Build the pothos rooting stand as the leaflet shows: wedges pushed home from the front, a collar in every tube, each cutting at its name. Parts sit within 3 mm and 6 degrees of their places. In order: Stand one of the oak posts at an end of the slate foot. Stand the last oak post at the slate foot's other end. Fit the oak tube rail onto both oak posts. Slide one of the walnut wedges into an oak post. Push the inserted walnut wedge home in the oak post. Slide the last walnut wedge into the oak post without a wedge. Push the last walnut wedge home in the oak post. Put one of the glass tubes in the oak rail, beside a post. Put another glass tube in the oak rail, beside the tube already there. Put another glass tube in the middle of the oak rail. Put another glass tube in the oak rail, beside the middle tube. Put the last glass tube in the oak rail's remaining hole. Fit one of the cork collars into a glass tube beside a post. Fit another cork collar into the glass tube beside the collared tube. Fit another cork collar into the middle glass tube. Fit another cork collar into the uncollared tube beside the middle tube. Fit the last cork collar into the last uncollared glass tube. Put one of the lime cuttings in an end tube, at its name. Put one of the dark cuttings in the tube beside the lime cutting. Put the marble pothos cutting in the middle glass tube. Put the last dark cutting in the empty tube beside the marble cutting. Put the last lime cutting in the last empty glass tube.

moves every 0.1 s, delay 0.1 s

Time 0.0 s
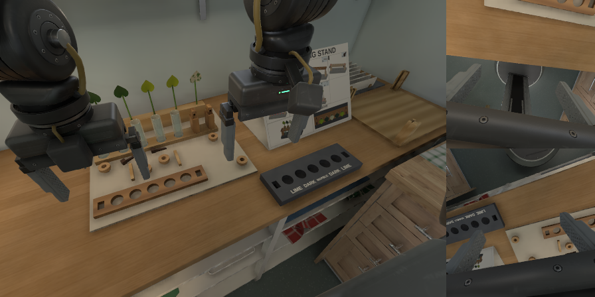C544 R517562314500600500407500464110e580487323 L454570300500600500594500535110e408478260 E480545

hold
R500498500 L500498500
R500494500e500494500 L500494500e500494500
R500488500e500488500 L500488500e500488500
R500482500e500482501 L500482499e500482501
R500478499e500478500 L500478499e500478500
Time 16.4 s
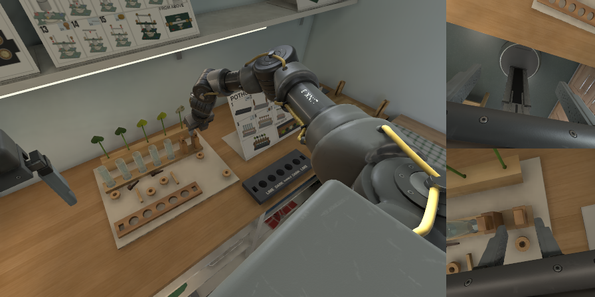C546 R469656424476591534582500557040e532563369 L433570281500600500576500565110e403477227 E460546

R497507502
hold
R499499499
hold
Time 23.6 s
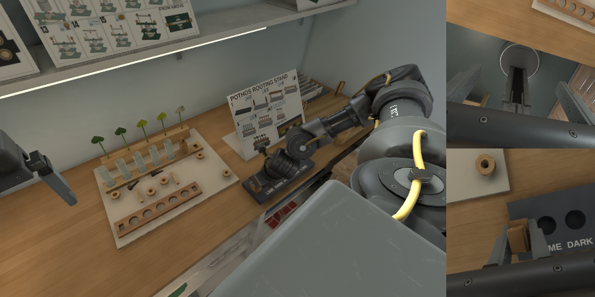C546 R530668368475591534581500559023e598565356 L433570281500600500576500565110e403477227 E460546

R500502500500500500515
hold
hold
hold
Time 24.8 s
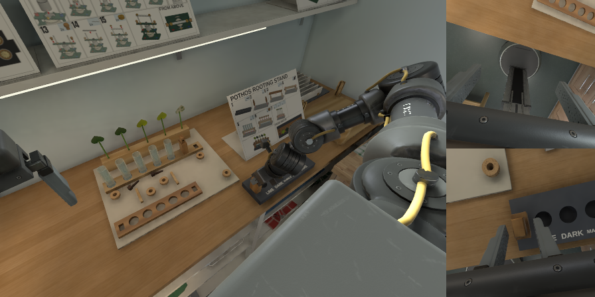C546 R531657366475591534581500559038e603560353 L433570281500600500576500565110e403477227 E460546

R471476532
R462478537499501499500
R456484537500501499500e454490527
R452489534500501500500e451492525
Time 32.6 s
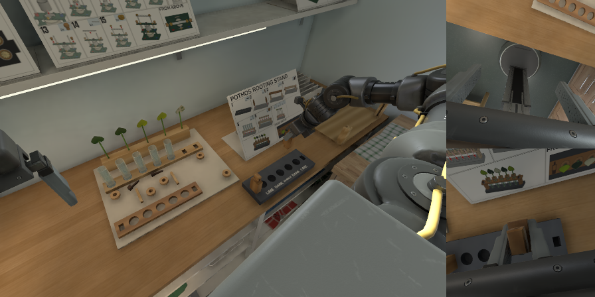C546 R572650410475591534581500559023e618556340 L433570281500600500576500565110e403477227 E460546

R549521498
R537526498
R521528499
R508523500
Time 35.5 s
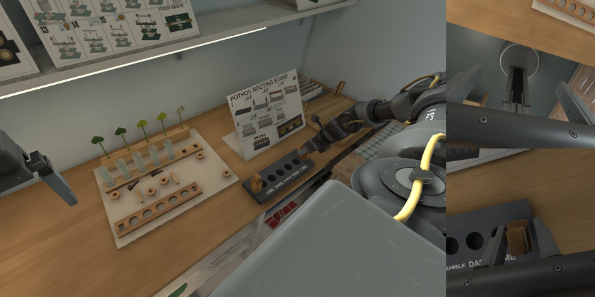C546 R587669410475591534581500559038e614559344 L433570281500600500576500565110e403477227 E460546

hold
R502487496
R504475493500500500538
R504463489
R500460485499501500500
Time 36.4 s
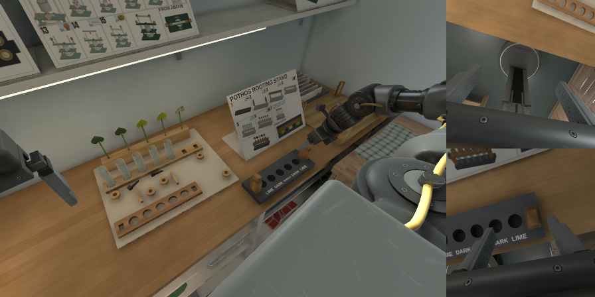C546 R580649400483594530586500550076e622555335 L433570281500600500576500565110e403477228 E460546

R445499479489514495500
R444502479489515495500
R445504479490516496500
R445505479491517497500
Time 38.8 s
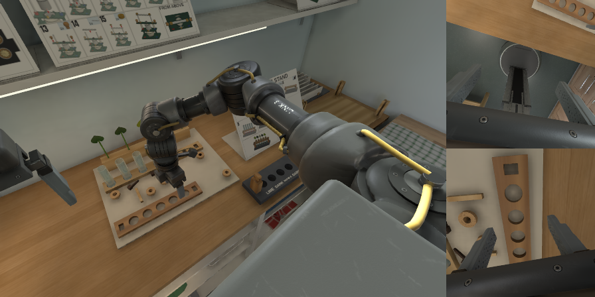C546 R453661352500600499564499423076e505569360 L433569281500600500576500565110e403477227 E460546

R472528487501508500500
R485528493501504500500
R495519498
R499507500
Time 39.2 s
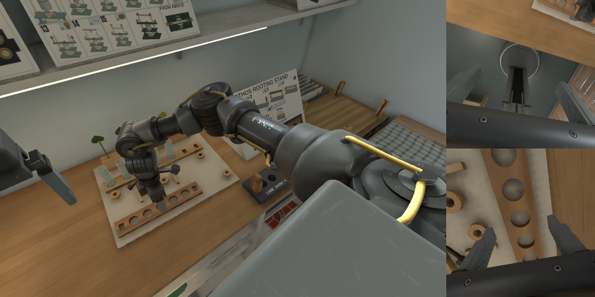C546 R442672347501600499556498417076e496576352 L434570281500600500576500565110e404477227 E460546

R501501500500500501500
hold
hold
R500507500
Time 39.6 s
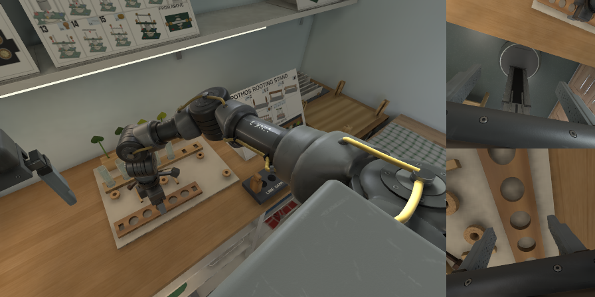C546 R442673347501600499556499417076e496576353 L433570281500600500576500565110e403477227 E460546

R500514500
R500518500
R501516500501501500500
R501512500
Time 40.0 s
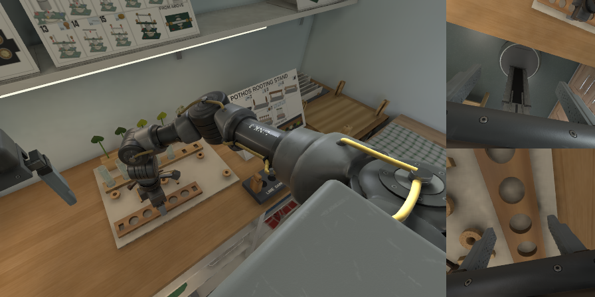C546 R442678347501600499556499417076e495580351 L433570281500600500576500565110e403477227 E460546

R500507500
R500503500
R500501499
hold
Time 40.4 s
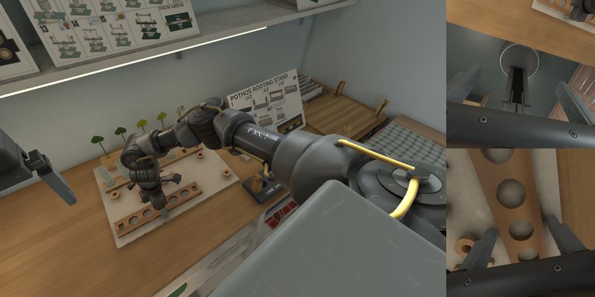C546 R442681347501600500555499417076e495581350 L433570281500600500576500565110e403477227 E460546

R500500500500500500469
R500500500
hold
hold
hold
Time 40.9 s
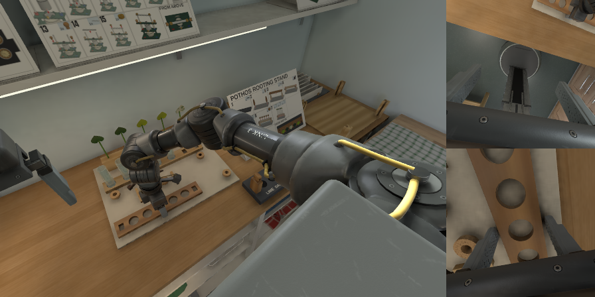C546 R442681347501600500555499417060e495581350 L433570281500600500576500565110e403477227 E460546

hold
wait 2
R501489500
R505477501
R516467506
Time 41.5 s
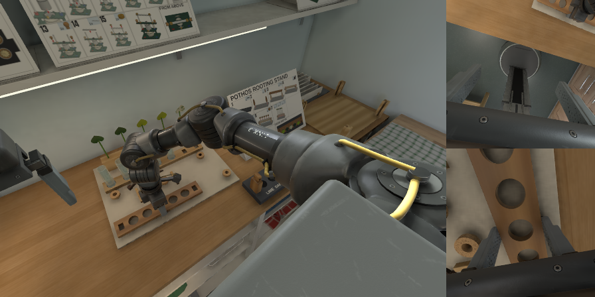C546 R444675347500600500555500417059e496579352 L433570281500600500576500565110e403477227 E460546

R530465511500499500500e532475526
R542468515e544475529
R550472517e550477528
R553477518
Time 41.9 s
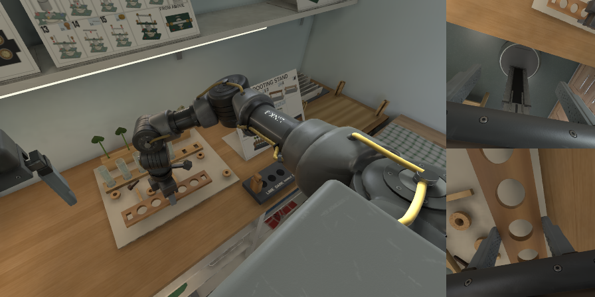C546 R457664353500600500556500417059e512570363 L433570281500600500576500565110e403477227 E460546

R554480519
R555482519499499499500
R556484519
R555485519500499500500
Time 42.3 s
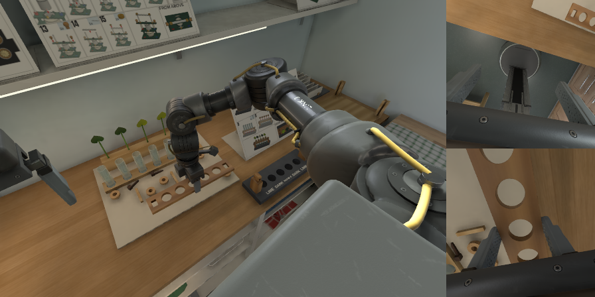C546 R481656361500600499557499418059e533564370 L433570281500600500576500565110e403477227 E460546

R556487519e557487505
R557487519e556485502
R556487519
R555487518
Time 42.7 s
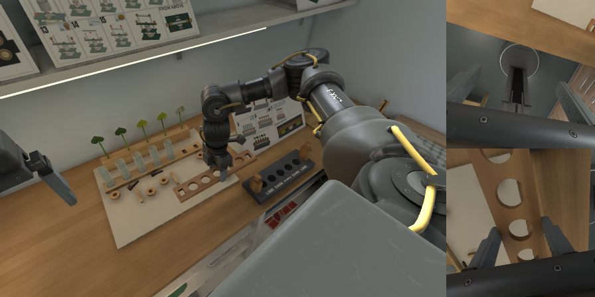C546 R503651369500600500557500418059e556559371 L433569281500600500576500565110e403477227 E460546

R555485519
R555486519500499499500
R555486518
R555488517
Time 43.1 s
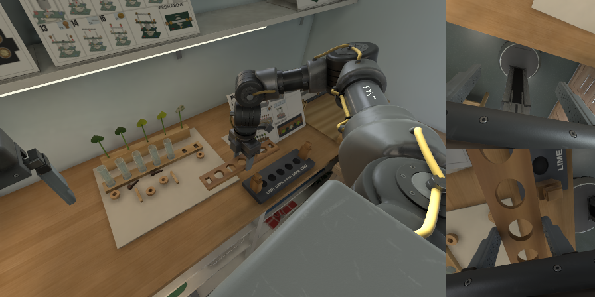C546 R525645377500600500558499419059e578555366 L433569281500600500576500565110e403477227 E460546

R556490517e546492481
R558493517
R556497516501499500500
R554504515
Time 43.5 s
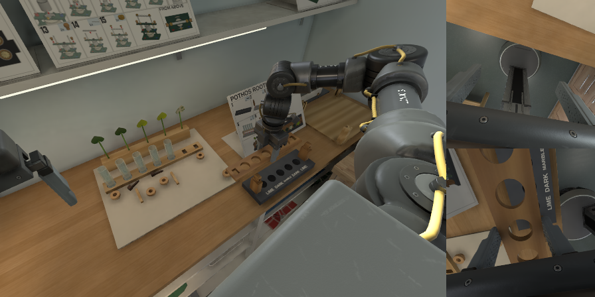C546 R548644384500600500559500419059e596554358 L433570281500600500576500565110e403477227 E460546

R549510514
R534517509
R518521505
R507515502
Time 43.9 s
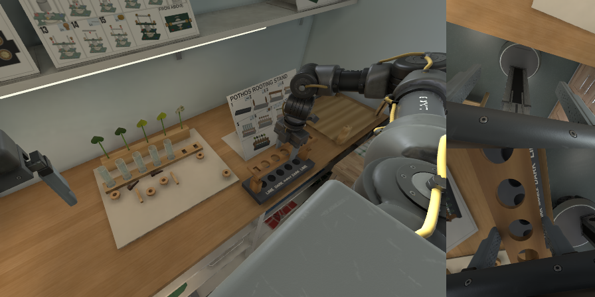C546 R559650387500600500559500419059e603556353 L433570281500600500576500565110e403477227 E460546

hold
hold
hold
hold
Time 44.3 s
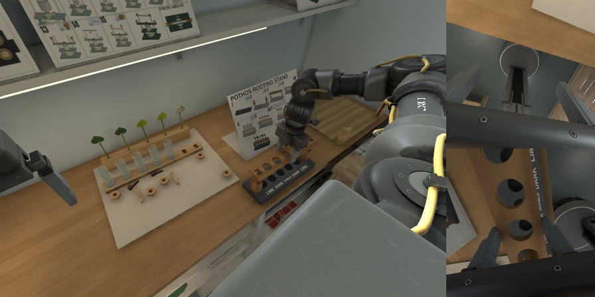C546 R560652387500600501559500419059e603556353 L433570281500600500576500565110e403477227 E460546

R500501499
R499503499499500500500
R499505499
R499505499
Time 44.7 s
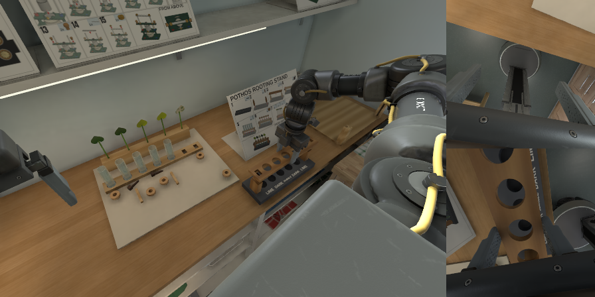C546 R560653387501600499559499419059e602557354 L433570281500600500576500565110e403477227 E460546

R500507499
R500510500
R501513500
R500514500
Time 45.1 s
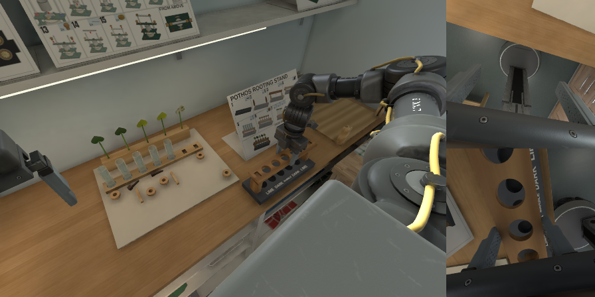C546 R560657387500600500559499419059e601558354 L433570281500600500576500565110e403477227 E460546

R500512500
R499510499
R500506499
R500504499
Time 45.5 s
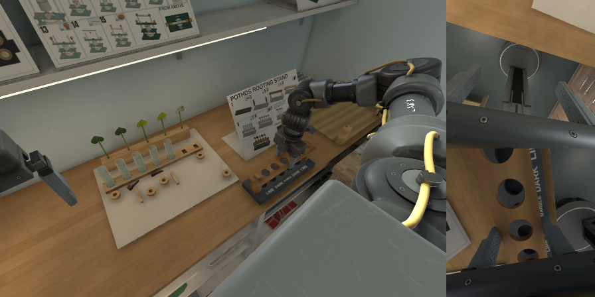C546 R560661387501600500559499419059e600559355 L433570281500600500576500565110e403477227 E460546

hold
hold
hold
R500502500500500500515
hold
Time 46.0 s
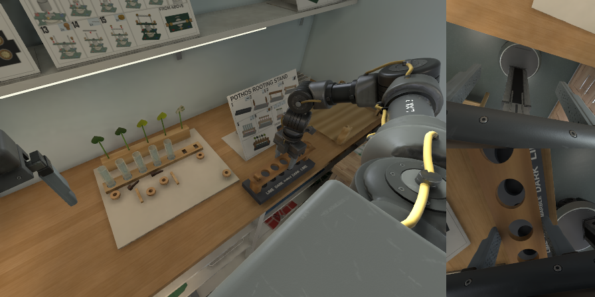C546 R560661387500600500559500419059e600559355 L433570281500600500576500565110e403477227 E460546

hold
hold
R500498500
R500488499
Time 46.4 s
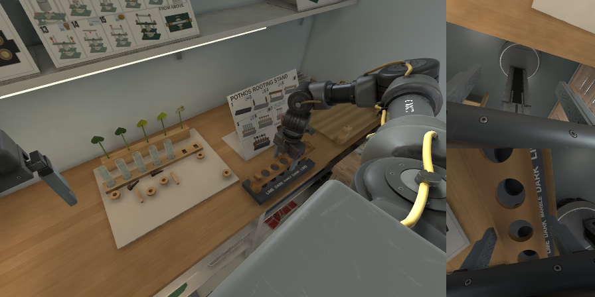C546 R560661387500600500559500419074e600560355 L433570281500600500576500565110e403477227 E460546

R498479499500501501500
R487475498499502502500
R473477496498504503460
R456482494497507504460e481493514
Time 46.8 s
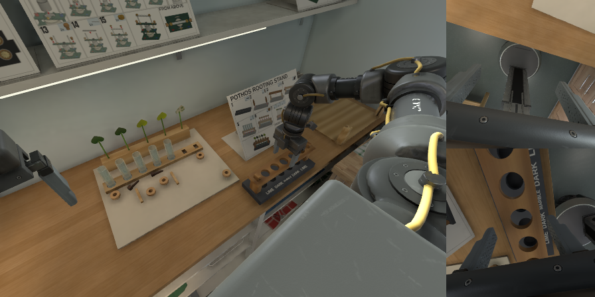C546 R553652386497600498556500417073e600557355 L433570281500600500576500565110e403477227 E460546

R445486494496510505460e474494516
R439491493496512506460
R437494492497513506471
R438498491497514506500
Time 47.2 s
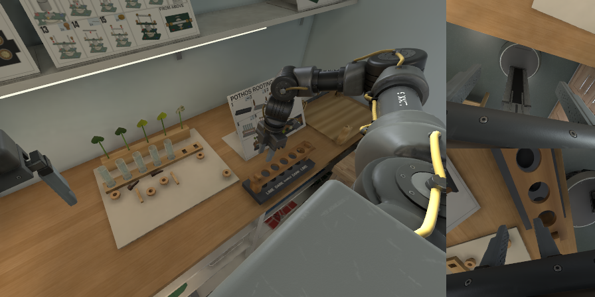C546 R533649383490599495543500410023e590557361 L433570281500600500576500565110e403477227 E460546

R439500491498514506500
R438503491498515506500
R439505492499516505500
R438507492499517505500e461509511
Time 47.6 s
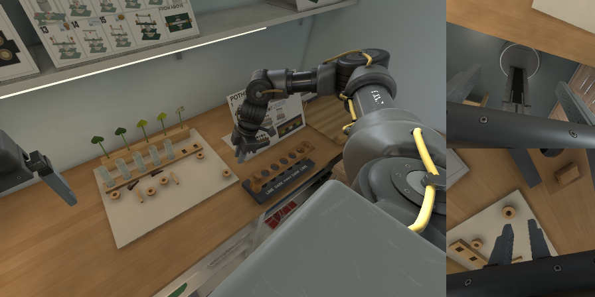C546 R508650380482598495523500403022e575560367 L433570281500600500576500565110e403477227 E460546

R439507492499518505500e458509510
R440507492500518505500e457509508
R439506493500518505500
R439505492501518505500
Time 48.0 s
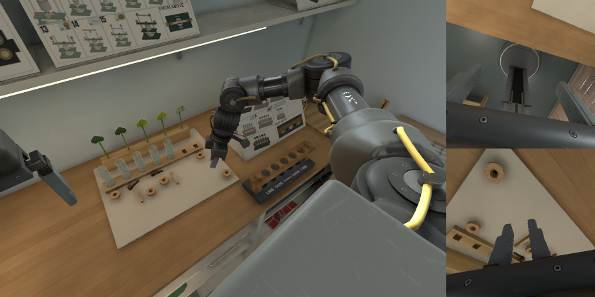C546 R481653376474597501496500400022e558563370 L433570281500600500576500565110e403477227 E460546

R439503493501517505500
R438503493501516504500
R439503494501516504500
R439503493501515504500
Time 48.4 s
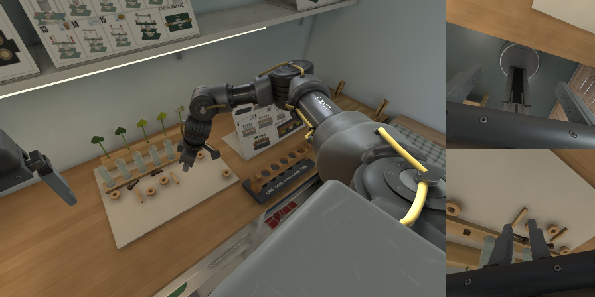C546 R459654374471595507476500403022e538568370 L433570281500600500576500565110e403477227 E460546

R440504493502513504500e446509489
R440505493502511504500e444507486
R440507493502510503500
R441510493501509502500
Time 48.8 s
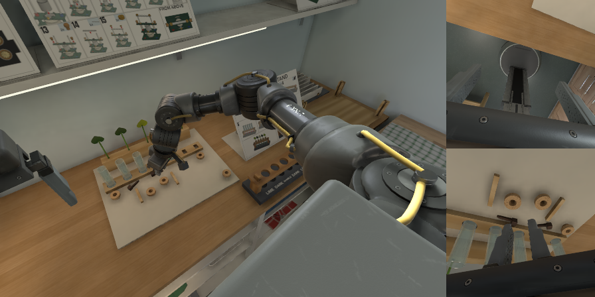C546 R436657371468594514461500408022e516572364 L433570281500600500576500565110e403477227 E460546

R441513493501508502500
R444520494501506502500
R449525494501504501500
R464528497501502501500
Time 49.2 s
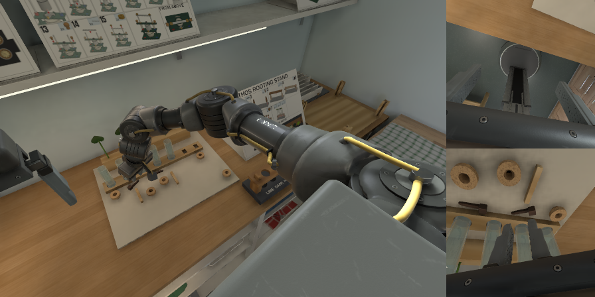C546 R412665367468593517452499412022e494578350 L433570281500600500576500565110e403477227 E460546

R478527499
R491519502
hold
R501501502501500500500
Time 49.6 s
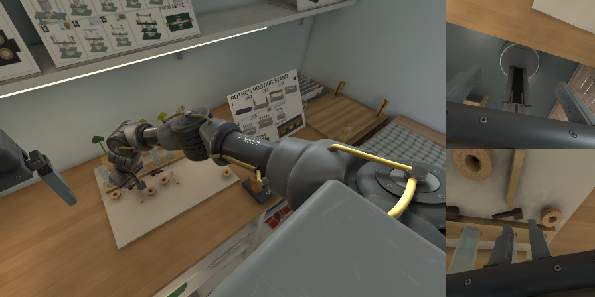C546 R408672368467593517452499412022e486583342 L433570281500600500576500565110e403477227 E460546

hold
hold
hold
R499507500
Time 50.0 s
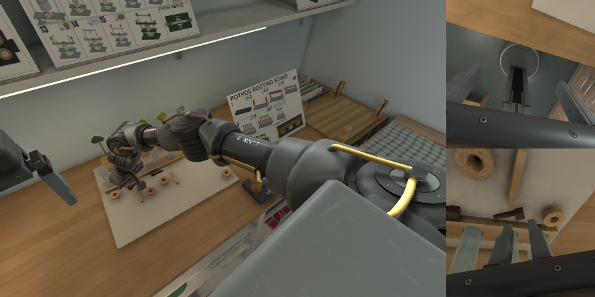C546 R408672368468593518452500412022e485583342 L433570281500600500576500565110e403477227 E460546

R498513500500501500500
R498517500
R497514501
R498511501
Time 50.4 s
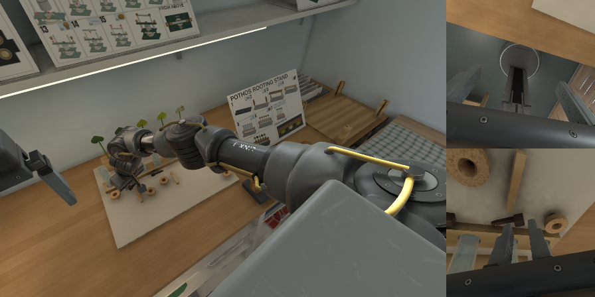C546 R407678368468593518451500413022e482586336 L433570281500600500576500565110e403477227 E460546

R499507500
hold
hold
hold
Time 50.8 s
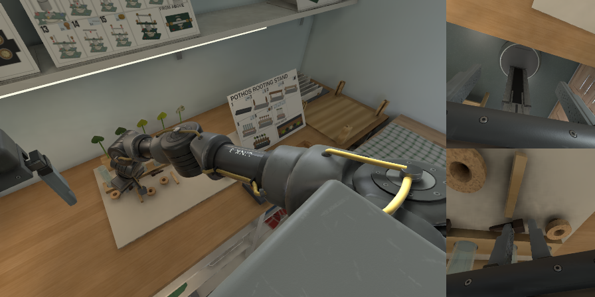C546 R406679368468593518451500413022e481587334 L433570281500600500576500565110e403477227 E460546

R500500501500501501477
hold
R500500500500500500500
hold
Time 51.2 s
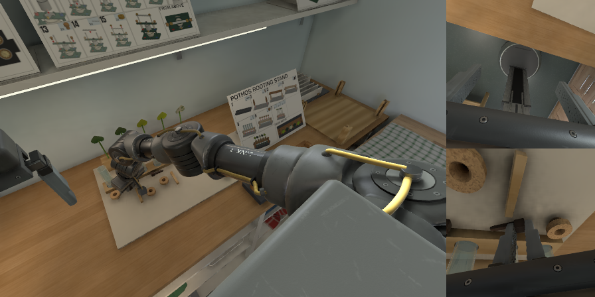C546 R406679368467593518451500413014e481588335 L433570281500600500576500565110e403477227 E460546

hold
hold
R501488500
R505476501500499500500
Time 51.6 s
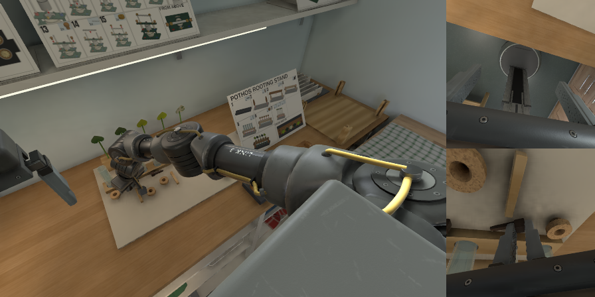C546 R407678368467593518451500413014e482587336 L433570281500600500576500565110e403477227 E460546

R517468506500497500500e531477540
R531470509500494500500e543476546
R544474512500491500500
R552480514499489500500
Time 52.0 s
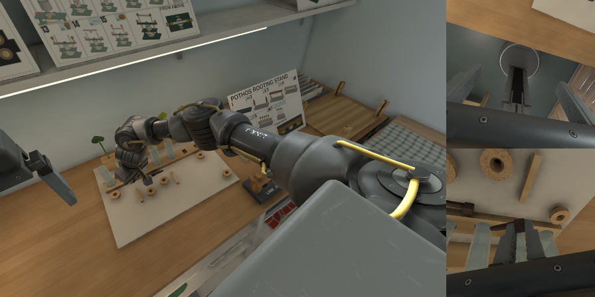C546 R417666371466592517457501410014e497578353 L433570281500600500576500565110e403477227 E460546

R556485515499488500500
R558489515499487500500
R558491514499487499500
R558492514499486499500e558487518
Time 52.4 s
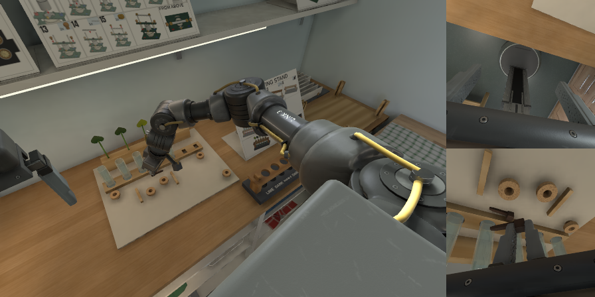C546 R441660378464593510475500403014e521574365 L433570281500600500576500565110e403477227 E460546

R558493513499485500500e557487514
R558495513500484500500e557487510
R559496512500484500500e553488507
R559495512500484500500
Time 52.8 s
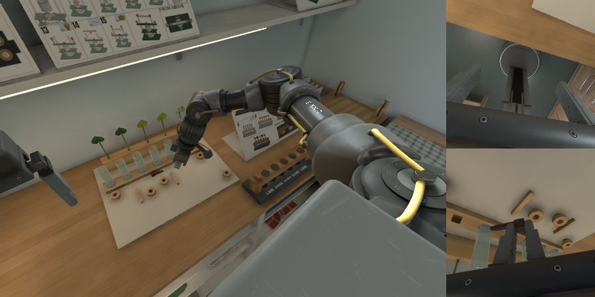C546 R461659382462593503493501400014e543569370 L433570281500600500576500565110e403477227 E460546

R559495511499485500500
R559495511499485499500
R559494510499486499500
R558493509500487500500
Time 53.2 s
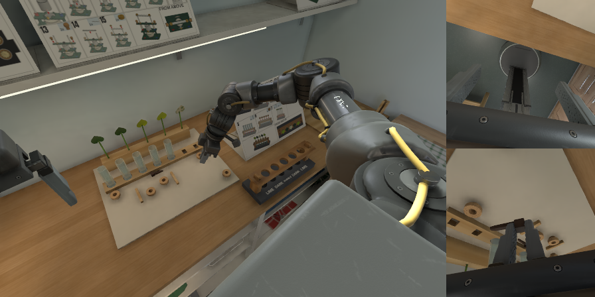C546 R485657387463593495514500401014e562565369 L433570281500600500576500565110e403477227 E460546

R558492508500488500500
R559492508500488500500e538485491
R559491507500489500500e537486489
R559490507500490500500
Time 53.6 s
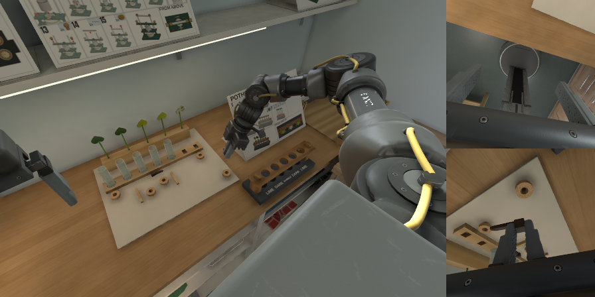C546 R511653391464593489532501405014e579560366 L433570281500600500576500565110e403477227 E460546

R559491506499491499500
R559491505499492499500
R559491504500493500500
R560491504500493500500
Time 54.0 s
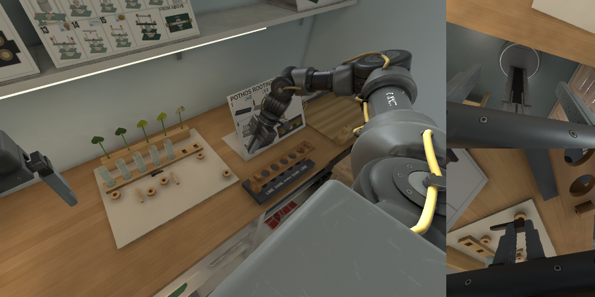C546 R532650393465593485541500409014e592557360 L433570281500600500576500565110e403477227 E460546

R560492503500493500500
R559492502500494499500
R559494501500494499500
R559495501500494500500
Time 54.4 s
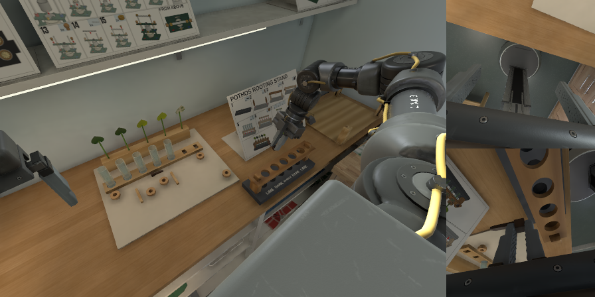C546 R558647394467593482550500413014e601556354 L433570281500600500576500565110e403477227 E460546

R560497501500494500500
R560499500500495499500
R560501499500495499500
R559504499500495499500
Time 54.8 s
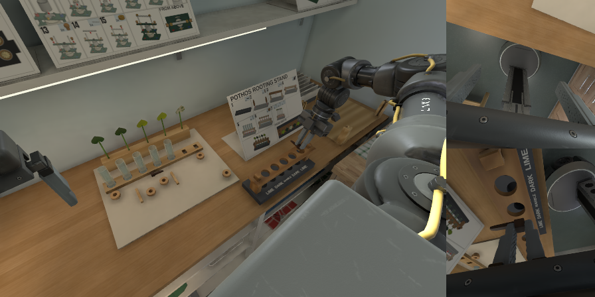C546 R579646394468593480555501416014e606556351 L433570281500600500576500565110e403477227 E460546

R554509499500496499500
R544515499500497499500
R528521499500498500500e489510508
R513523500e491511506
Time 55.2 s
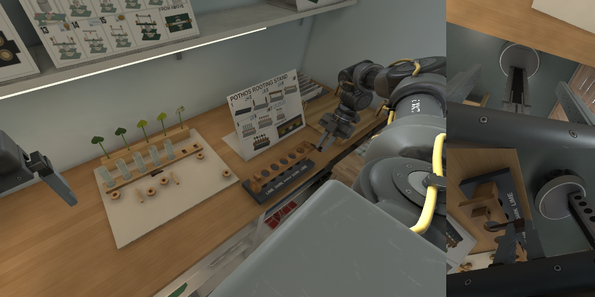C546 R597652394469593478558500419014e602559354 L433570281500600500576500565110e403477227 E460546

R503515500e496508503
R501506499500500499500e500503501
R500500499
hold
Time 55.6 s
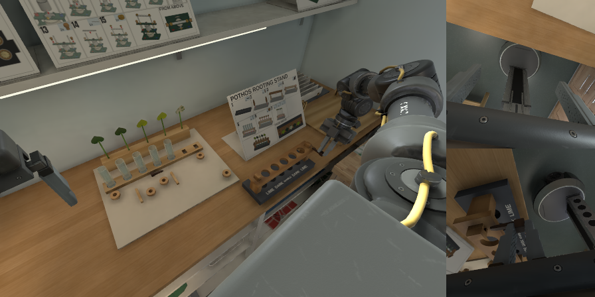C546 R598655394470593478559500419014e601561354 L433570281500600500576500565110e403477227 E460546

hold
R499501502501499501500
R498503503
R497502504
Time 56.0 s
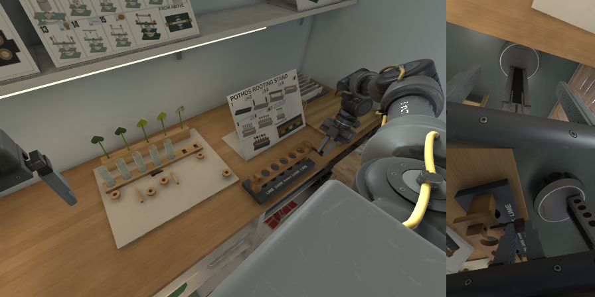C546 R598656395469593478559501420014e601561355 L433570281500600500576500565110e403477227 E460546

R496501505501500500500
R495500507
R494500508
R495500506
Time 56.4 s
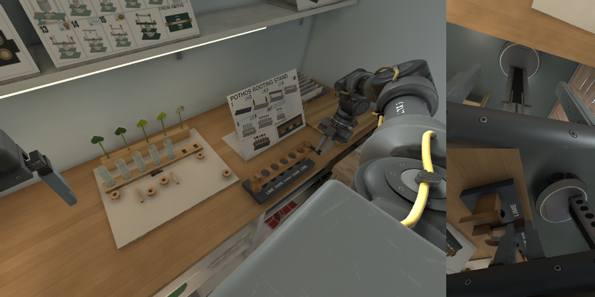C546 R596656397469593479559502420014e598562356 L433570281500600500576500565110e403477227 E460546

R497500503
hold
hold
hold
